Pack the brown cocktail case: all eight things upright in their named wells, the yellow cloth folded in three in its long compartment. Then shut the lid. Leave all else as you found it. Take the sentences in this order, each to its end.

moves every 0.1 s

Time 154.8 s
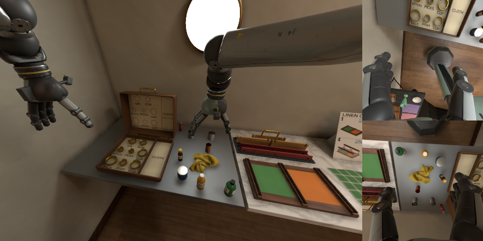C533 R534577351500600500400500507126t500425645i523574647m500574647r477574647e577497288 L408558334500600499600500494126t500576645i523426647m500426647r477426647e400488259 E503533

R501499499 L501499499
R501498499 L501497499
R501493498e499495501 L501492498e501493502
R501486498e500487501 L501486498e500487502
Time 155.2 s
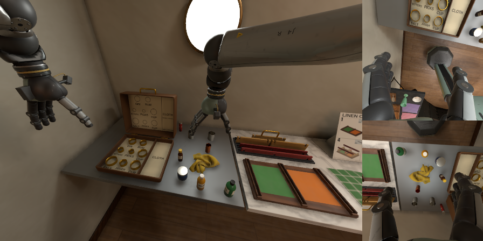C533 R534577351500600499400500507126t500425645i523574647m500574647r477574647e577498288 L408557334500600499600499494126t500576645i523426647m500426647r477426647e400489259 E503533

R501480498e499481501 L501480498e500481503
R502476498e498479501 L501475498e503478503
R501473499e497478500 L502472499e506476503
R501475499e497479501 L502475499e504477503
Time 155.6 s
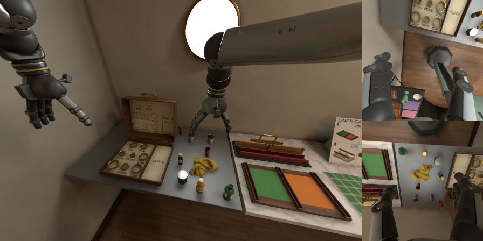C533 R534576351500600500400500507126t500425645i523574647m500574647r477574647e576498288 L408556334500600499600500494126t500576645i523426647m500426647r477426647e401488259 E503533

R501477499e498479501 L501477499e502478503
R501478499e498480501 L501478499e501479503
R501478499e498480501 L501478498e501480503
R501478498e499480501 L501478498e501480502
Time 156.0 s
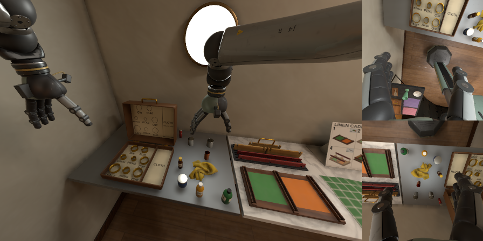C533 R534576351500600500400500507126t500425645i523574647m500574647r477574647e576496288 L408556334500600499600500494126t500576645i523426647m500426647r477426647e401487259 E503533

R501479498e499481502 L501479498e501479503
R501480498e499481502 L502480498e501480503
R501480499e499481502 L502479499e501480503
R502479499e498480501 L501478499e501480503
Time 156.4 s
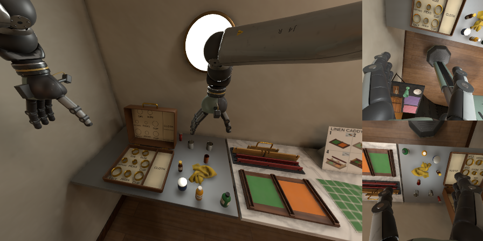C533 R534576351500600500400500507126t500425645i523574647m500574647r477574647e576498288 L408556334500600499600500494126t500576645i523426647m500426647r477426647e401488259 E503533

R501478499e498480501 L501478499e501479503
R501480498e499481502 L501480498e500480503
R501485498e501483504 L501484498e497482503
R501491499e501489504 L501490498e497488503
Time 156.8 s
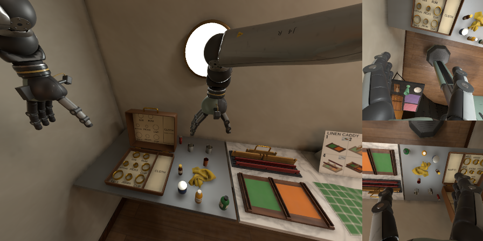C533 R534577351500600500400500507126t500425645i523574647m500574647r477574647e577498288 L408557334500600499600499494126t500576645i523426647m500426647r477426647e400489259 E503533

Re499497502
hold
hold
hold
hold
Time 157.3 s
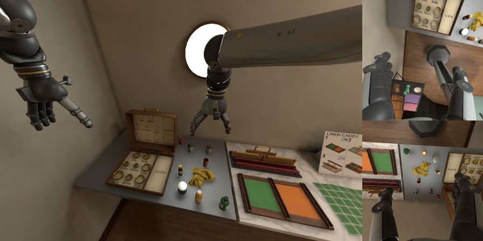C533 R534577351500600500400500507126t500425645i523574647m500574647r477574647e577497288 L408558334500600499600499494126t500576645i523426647m500426647r477426647e400488258 E503533

B502499499
B510496494
R502500499 L502499500 B522491487
B533485480
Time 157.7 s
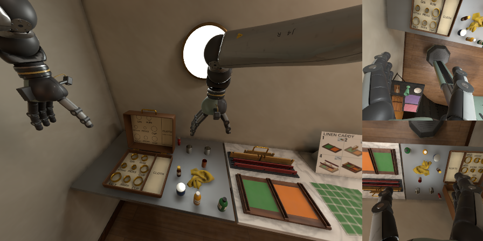C532 R534577352501600500400501507126t500425645i523574647m500574647r477574647e578497291 L408557335501600500600499494126t500576645i523426647m500426647r477426647e401488262 E503533

R506503506 B540481476
B545480473
B545480473
B541481475
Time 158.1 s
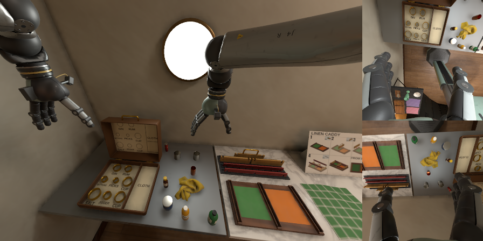C533 R534578352500600499400500507126t500425645i523574647m500574647r477574647e576497287 L408558335500600499600500494126t500576645i523426647m500426647r477426647e400488258 E503533

B534484479
B524490485
B512495492
hold
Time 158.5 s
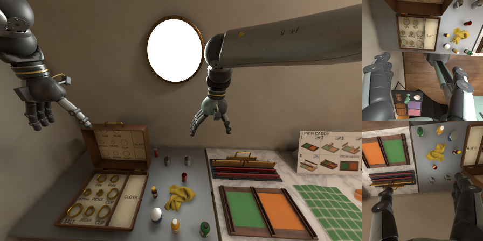C533 R534578350500600499400500507126t500425645i523574647m500574647r477574647e576497286 L407557333500600499600500494126t500576645i523426647m500426647r477426647e398488256 E503533

hold
hold
hold
hold
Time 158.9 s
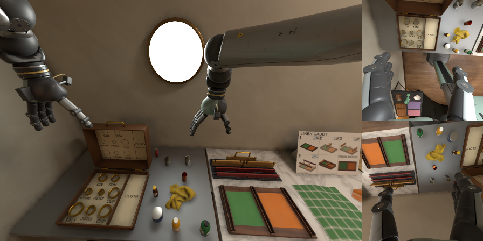C533 R534577352500600500400500507126t500425645i523574647m500574647r477574647e577497289 L408557334501600499600499494126t500576645i523426647m500426647r477426647e400488260 E503533

hold
hold
hold
hold
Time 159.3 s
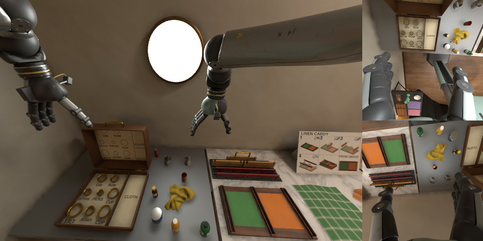C533 R534578351500600499400500507126t500425645i523574647m500574647r477574647e577497288 L408558334500600499600500494126t500576645i523426647m500426647r477426647e399488258 E503533

hold
hold
L501499499500499500500
L499498498501498499500
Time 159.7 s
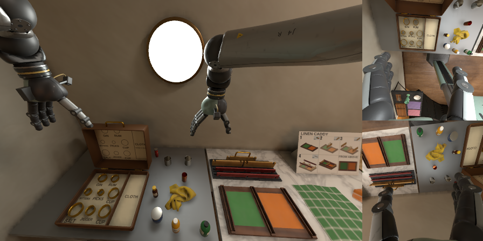C533 R534577351500600500400500507126t500425645i523574647m500574647r477574647e577497288 L407558334500600499600499494126t500576645i523426647m500426647r477426647e400488259 E503533

L496497495501497498500
L493496492501496498500
L492495490502495497500
L491495490502494496500e493502488
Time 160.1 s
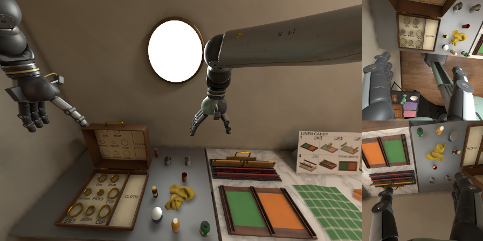C533 R534577351500600500400500507126t500425645i523574647m500574647r477574647e577497288 L404556332504600501600496500126t500576645i523426647m500426647r477426647e396489255 E503533

L490495489502492496500e492502487
L489495488503491495500e489505485
L488496487503491494500e486507483
L487497485502490493500e485509482
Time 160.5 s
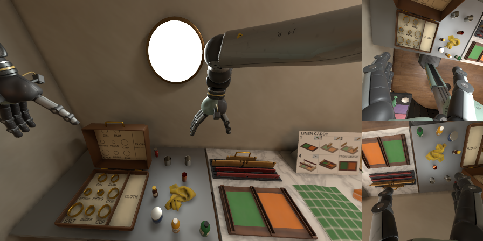C533 R534577351500600499400500507126t500425645i523574647m500574647r477574647e577497288 L399555328511599506598488512126t500576645i523426647m500426647r477426647e391491247 E503533

L488497484502490492500e484511481
L489499484503490491500e483514480
L490501484502489490500e482516479
L491503483502489489500e481519480
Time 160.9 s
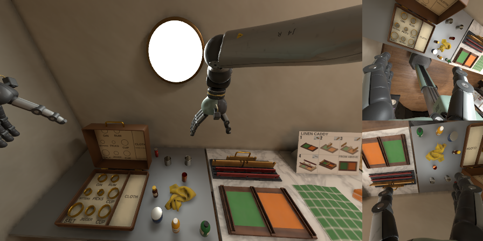C533 R534577351500600499400500507126t500425645i523574647m500574647r477574647e577497288 L394555322523596512593474527126t500576645i523426647m500426647r477426647e383498237 E503533

L493504484501490488500e481522481
L496505485501490487500e481524482
L499507487501491486500e481526484
L502508489500492486500e480530486
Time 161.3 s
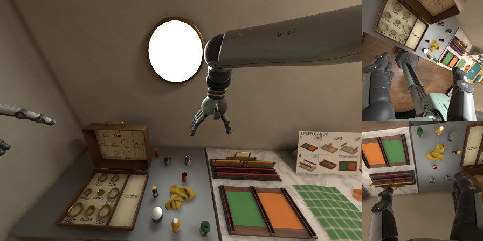C533 R534577352500600500400500507126t500425645i523574647m500574647r477574647e577497289 L392557316540590519581456540126t500576645i523426647m500426647r477426647e374509228 E503533

L505509490499493485500e481531489
L509509492499494484500e482533492
L513509494498496484500
L517508496498497485500
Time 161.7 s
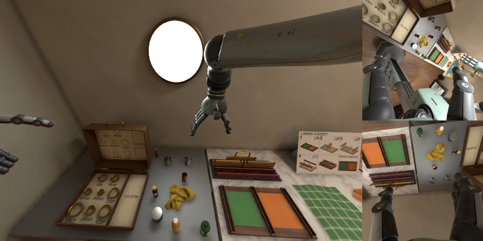C533 R534577352500600499400500507126t500425645i523574647m500574647r477574647e577497289 L395561313555580522566441547126t500576645i523426647m500426647r477426647e366523224 E503533

L521508498497498485500
L524507499496500485500
L526508501494500486500e489533514
L527513503490499487500e489535519
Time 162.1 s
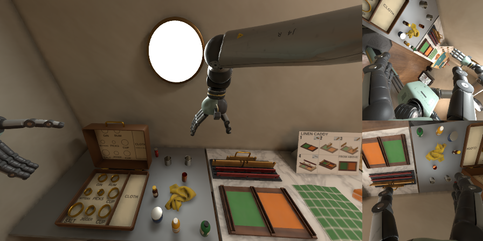C533 R534577352500600500400500507126t500425645i523574647m500574647r477574647e577497289 L405565313573566519549430553126t500576645i523426647m500426647r477426647e361539226 E503533

L527521506484497488500e491532525
L528529508479494491500e495529529
L530533509476493494500e496526530
L532532508476494496500e500522533
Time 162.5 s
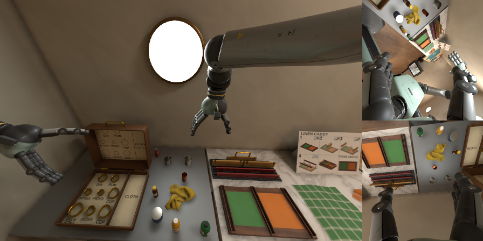C533 R534577352500600500400500507126t500425645i523574647m500574647r477574647e577497289 L417577317581558506535444575126t500576645i523426647m500426647r477426647e358552237 E503533

L534529506476495499500e501517535
L535527504476496501500
L534526502476496504500
L533525500477496507500e506506536
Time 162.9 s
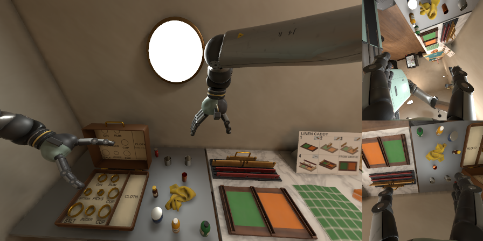C533 R534577351500600500400500507126t500425645i523574647m500574647r477574647e577497288 L431589319580559490530475592126t500576645i523426647m500426647r477426647e359558252 E503533

L531522499479496509500e508499533
L528520498481496510500e509494531
L524519496481495513500e510492532
L520518495482495514500e511489531
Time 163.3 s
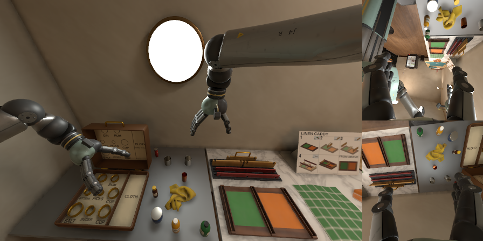C533 R534577351500600500400500507126t500425645i523574647m500574647r477574647e577497288 L443599318572565476525508596126t500576645i523426647m500426647r477426647e362556265 E503533

L517518494484494515500e513485527
L512516494487494516500e512482523
L508514494489494517500e512483522
L504513495490493517500e512482520
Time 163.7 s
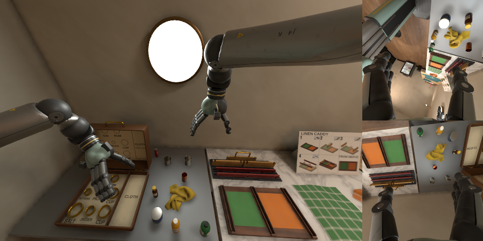C533 R534577351500600499400500507126t500425645i523574647m500574647r477574647e577497288 L447606316557575466511533594126t500576645i523426647m500426647r477426647e367549275 E503533

L501512496491492516500e511481516
L498510496492492516500e511480514
L496509496493492516500e512480513
L494508497495492515500e512481511
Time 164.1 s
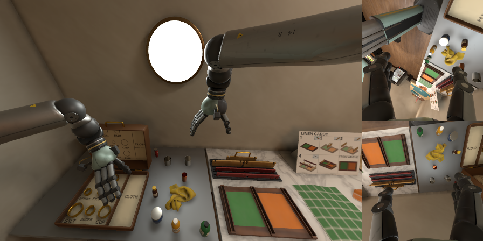C533 R534577351500600500400500507126t500425645i523574647m500574647r477574647e577497288 L446611315544582463493544589126t500576645i523426647m500426647r477426647e371541280 E503533

L493506497496492513500e510483508
L492504497497493512500e510484507
L492503498498494512500e509484506
L493503498498494510500e509487506
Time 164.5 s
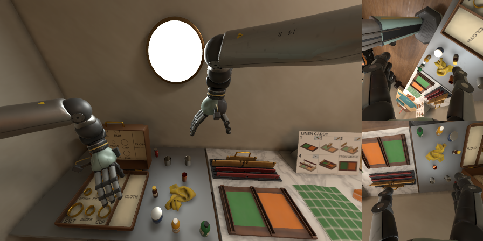C533 R534577351500600500400500507126t500425645i523574647m500574647r477574647e577497288 L442614314531588462473546585126t500576645i523426647m500426647r477426647e375534282 E503533

L494502499498495508500e507490505
L494501499499496507500e506491504
L496500499500497505500e505493503
L498500498500498503500e504495502
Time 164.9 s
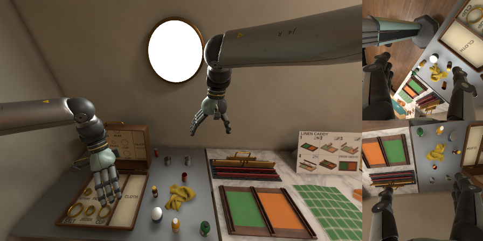C533 R534577351500600500400500507126t500425645i523574647m500574647r477574647e577497288 L439615314524590463463544582126t500576645i523426647m500426647r477426647e377531283 E503533

L499499498500499502500
hold
hold
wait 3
L502499498
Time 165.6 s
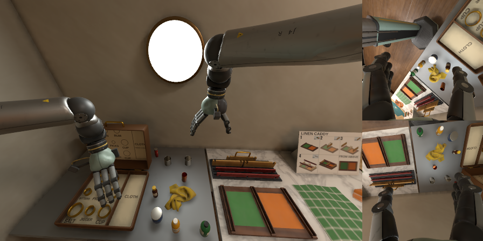C533 R534577351500600500400500507126t500425645i523574647m500574647r477574647e577497288 L438615314523590463461544581126t500576645i523426647m500426647r477426647e377530283 E503533

hold
L502499498
hold
hold
L512505497502496501500t500497500i500503500m500503500r500503500
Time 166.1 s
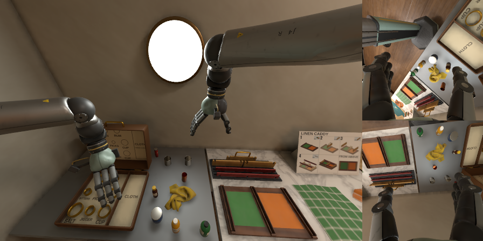C533 R534577351500600500400500507126t500425645i523574647m500574647r477574647e577497288 L439615314523590463461544581126t500576645i523426647m500426647r477426647e377530283 E503533

L523513495504493503500t500494500i500506500m500506500r500506500
L534520493506490505500t500491500i500509500m500509500r500509500
L541525492507487505500t500490500i500510500m500510500r500510500
L544527491507486505500t500490500i500510500m500510500r500510500e517504523
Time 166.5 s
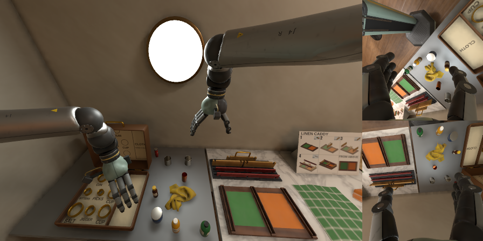C533 R534577351500600500400500507126t500425645i523574647m500574647r477574647e577497288 L451624312521594473447534578113t500567645i523436647m500436647r477436647e379533287 E503533

L545527492507486506500t500492500i500510500m500510500r500510500
L546528492507486507500t500494500i500511500m500511500r500511500
L546528492507486507500t500494500i500511500m500511500r500511500
L545528492507486507500t500493500i500510500m500510500r500510500
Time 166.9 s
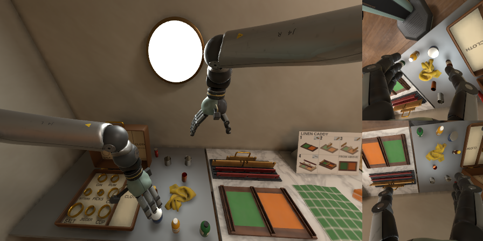C533 R534577351500600500400500507126t500425645i523574647m500574647r477574647e577497288 L470636309515598487429520568092t500559646i523449647m500449647r477449647e394534303 E503533

L545528492506486507500t500492499i500504500m500504500r500504500e563505539
L544529492505487508500t500492499i500503500m500503500r500503500e571508536
L541529492505487508500t500498500i500501500m500501500r500501500
L535530493504489506500t500495501i500506500m500506500r500506500
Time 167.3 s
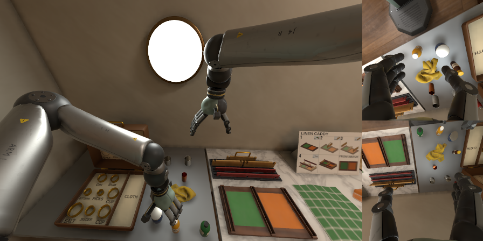C533 R534577351500600500400500507126t500425645i523574647m500574647r477574647e576497288 L488649306504600497416506553080t500551645i523454647m500454647r477454647e423538318 E503533

L525529495503492504500t500501500i500501500m500501500r500501500
L513525497502495503500t500497500
L505518499t500494500i500502500m500502500r500502500
L501509499t500483498i500508499m500508499r500508499
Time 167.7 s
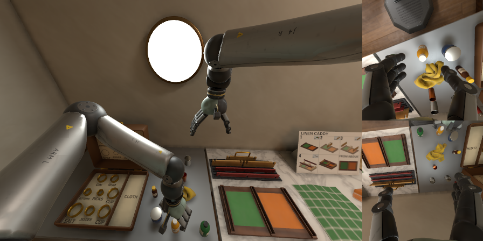C533 R534577351500600500400500507126t500425645i523574647m500574647r477574647e576497288 L496660305500600500411500546075t500549645i523456647m500456647r477456647e437546322 E503533

Lt500498500i500499500m500499500r500499500
hold
Lt500506500
hold
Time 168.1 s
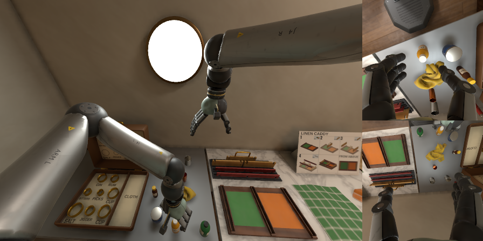C533 R534577351500600500400500507126t500425645i523574647m500574647r477574647e576497288 L496661305500600500411500547072t500545645i523456647m500456647r477456647e437547322 E503533

hold
L499500499
hold
L499499499
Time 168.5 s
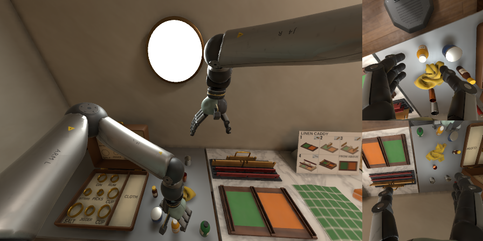C533 R534577351500600500400500507126t500425645i523574647m500574647r477574647e576497288 L496661305500600500411500547074t500547645i523455647m500455647r477455647e437547322 E503533

L499499499
hold
hold
L500509498t500496500i500503500m500503500r500503500
L500519497t500495500i500505500m500505500r500505500
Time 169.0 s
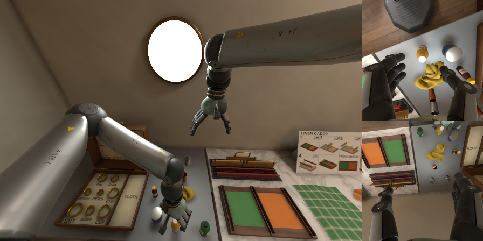C533 R534577351500600500400500507126t500425645i523574647m500574647r477574647e576497288 L495662305500600500411500547073t500546645i523455647m500455647r477455647e437548322 E503533

L500526497501500500500t500495500e509519502
L501527498t500495500i500505500m500505500r500505500e508518502
L500528498t500495500i500505500m500505500r500505500
L500527499t500495500i500505500m500505500r500505500
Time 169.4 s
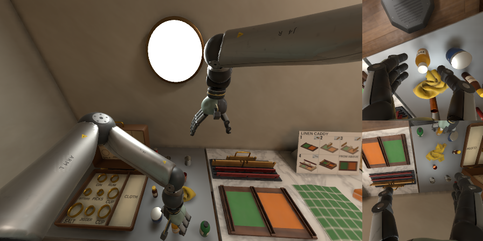C533 R534577351500600500400500507126t500425645i523574647m500574647r477574647e576497288 L495674305500600500412500547061t500541645i523461647m500461647r477461647e440557323 E503533

L500522499t500495500i500505500m500505500r500505500
L500516499t500495500i500505500m500505500r500505500
L500508499t500495500i500505500m500505500r500505500
Lt500495500i500505500m500505500r500505500
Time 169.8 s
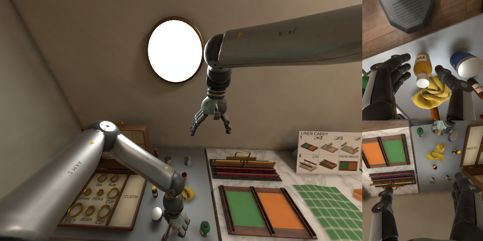C533 R534577351500600500400500507126t500425645i523574647m500574647r477574647e576497288 L496682305500600500412500547051t500535645i523467647m500467647r477467647e441563323 E503533

Lt500495500i500505500m500505500r500505500
Lt500495500i500506500m500506500r500506500
Lt500495500i500506500m500506500r500506500
Lt500495500i500506500m500506500r500506500
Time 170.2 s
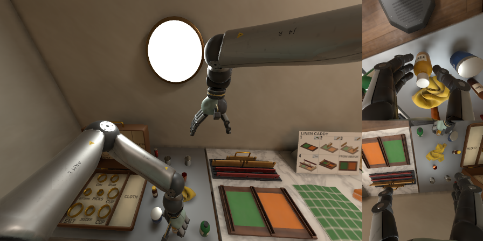C533 R534577351500600500400500507126t500425645i523574647m500574647r477574647e576497288 L496682305500600500412500547039t500530645i523473647m500473647r477473647e441563323 E503533

Lt500495500i500506500m500506500r500506500
Lt500499500i500506500m500501500r500506500
Li500506500r500506500
Li500506500m500500499r500506500
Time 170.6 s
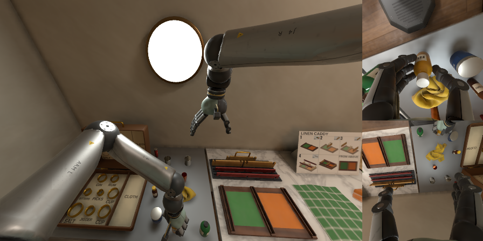C533 R534577351500600500400500507126t500425645i523574647m500574647r477574647e576497288 L496681305500600500412500547038t500529645i523480647m500474648r477480647e441563323 E503533

Li500506500r500506500
Li500506499r500506499
Li500506500r500506500
Li500506500r500506500
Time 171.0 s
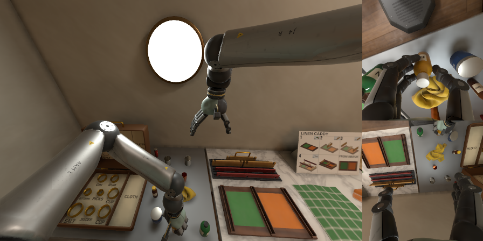C533 R534577351500600500400500507126t500425645i523574647m500574647r477574647e576497288 L496682305500600500412500547038t500529645i523487647m500473647r477486647e441563323 E503533

Li500505500
Li500507499r500507499
Li500507499r500507499
Lt500493498i500504498m500503499r500505498
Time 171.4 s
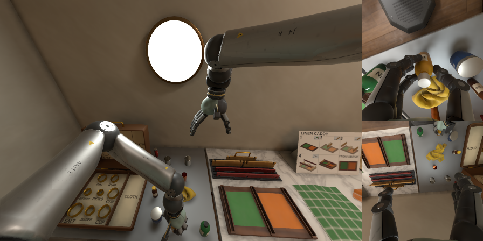C533 R534577351500600500400500507126t500425645i523574647m500574647r477574647e576497288 L496681305500600500412500547039t500531646i523491647m500474647r477490648e441563323 E503533

Lt500480493i500509495m500509497r500510495
Lt500468487i500515492m500515495r500515492
Lt500466485i500517492m500516495r500518491
hold
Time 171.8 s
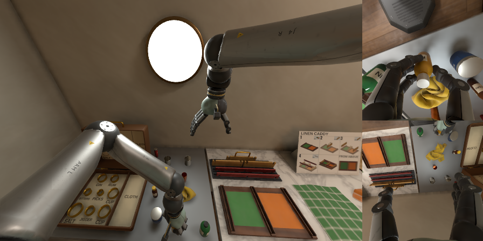C533 R534577351500600500400500507126t500425645i523574647m500574647r477574647e576497288 L496682305500600500412500547034t500528644i523492646m500476646r477491647e441563323 E503533

Lt500468486
hold
Lt500469487
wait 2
L499486500
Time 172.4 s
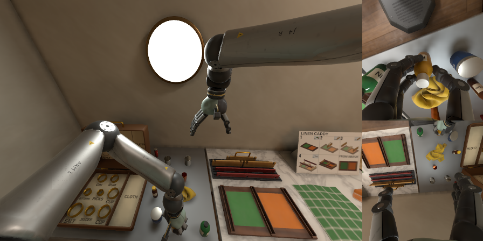C533 R534577351500600500400500507126t500425645i523574647m500574647r477574647e576497288 L496682305500600500412500547034t500527644i523492646m500476646r477491647e441563323 E503533

L497473504
L492467517e485472498
L486468530i500513494m500517495r500519491e478471496
L482478541e473478496
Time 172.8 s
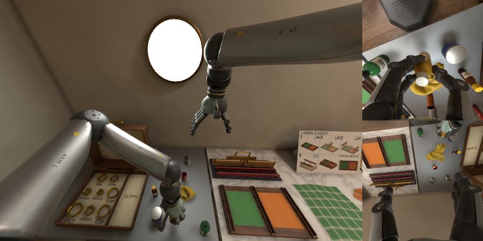C533 R534576351500600499400500507126t500425645i523574647m500574647r477574647e576497288 L492668312500600500412500547033t500527644i523495645m500476646r477490647e434551322 E503533

L479490547e476488496
L477498550e480495496
L478500550e486498497
L478498549500500499500e489496497
